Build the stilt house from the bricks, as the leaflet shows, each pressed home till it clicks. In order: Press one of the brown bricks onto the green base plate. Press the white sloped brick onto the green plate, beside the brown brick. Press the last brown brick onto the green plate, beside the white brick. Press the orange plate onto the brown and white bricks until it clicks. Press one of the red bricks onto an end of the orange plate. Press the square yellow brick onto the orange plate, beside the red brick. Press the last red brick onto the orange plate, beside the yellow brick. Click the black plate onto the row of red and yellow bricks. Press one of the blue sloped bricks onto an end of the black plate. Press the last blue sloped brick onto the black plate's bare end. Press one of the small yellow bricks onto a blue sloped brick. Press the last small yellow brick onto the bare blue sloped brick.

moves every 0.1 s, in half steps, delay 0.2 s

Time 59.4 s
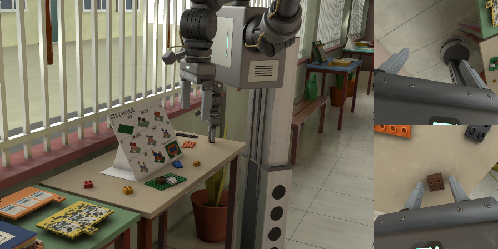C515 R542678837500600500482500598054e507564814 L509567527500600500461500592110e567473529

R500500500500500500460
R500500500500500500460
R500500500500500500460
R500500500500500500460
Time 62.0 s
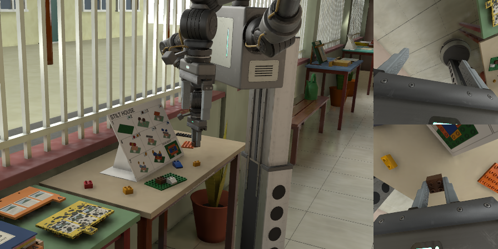C515 R518665770500600501449499586030e486556812 L509567527500600500461500592110e567473529

R465498396499488498500
R467500397499486498500e421558415
R468500403500486500500e390560376
R465498408502486499500e375558339
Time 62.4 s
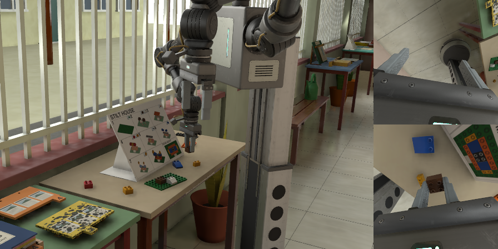C515 R510665745500600499441501580030e474569799 L509567527500600500461500592110e566473529

R463500409502486499500e386550313
R460502406504486500500e405542301
R461502404504486500500e431526312
R462502401504488500500
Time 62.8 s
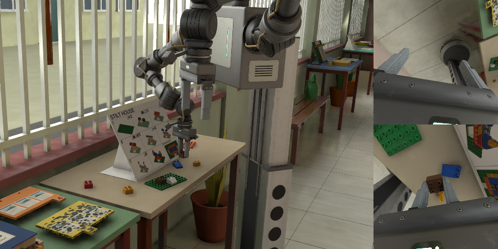C515 R502665724500600498432501574030e452580764 L509567527500600500461500592110e567473529

R466506406502488499500
R472512419502488499500
R481518441500490500500
R488522464500494500500
